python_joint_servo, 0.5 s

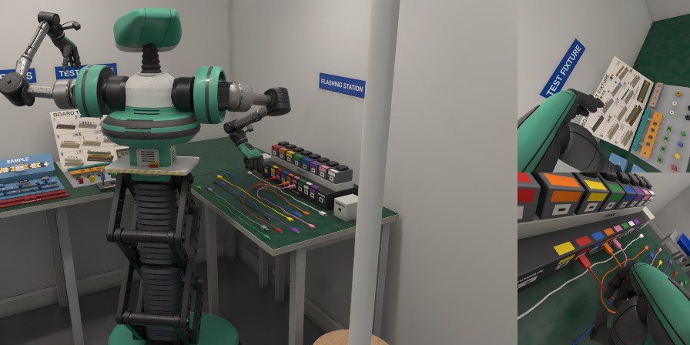R joints 79 45 -108 93 -108 100 -8, 408 -299 61, 1 -1 -100, -49 -87 0, 9, tips 18 30 107, 18 64 108, 6 43 74, -10 40 66, -21 39 59. L joints -5 87 53 104 90 -99 11, 371 467 510, 0 0 -100, -100 0 0, 96, tips 15 12 123, 21 -106 124, 4 -106 125, -13 -107 122, -28 -104 102. Torso joints 342. Base. Camera -1636 -569 763, 94 12 -32, 12 -99 0
right.servo_j([1.386, 0.791, -1.882, 1.617, -1.878, 1.751, -0.143])
right.gripper.move(0.009)
right.move_thumb(0.018, 0.030, 0.107)
right.move_index(0.018, 0.064, 0.108)
right.move_middle(0.006, 0.043, 0.074)
right.move_ring(-0.010, 0.040, 0.066)
right.move_little(-0.021, 0.039, 0.059)
left.servo_j([-0.087, 1.510, 0.928, 1.807, 1.565, -1.733, 0.190])
left.gripper.move(0.096)
left.move_thumb(0.015, 0.012, 0.123)
left.move_index(0.021, -0.106, 0.124)
left.move_middle(0.004, -0.106, 0.125)
left.move_ring(-0.013, -0.107, 0.122)
left.move_little(-0.028, -0.104, 0.102)
torso.move(0.342)
base.move(0.000, 0.000, 0.000)

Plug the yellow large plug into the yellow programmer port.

right.servo_j([1.413, 0.625, -1.923, 1.640, -2.010, 1.732, -0.326])
right.move_thumb(0.018, 0.029, 0.106)
right.move_index(0.017, 0.064, 0.107)
right.move_middle(0.006, 0.043, 0.075)
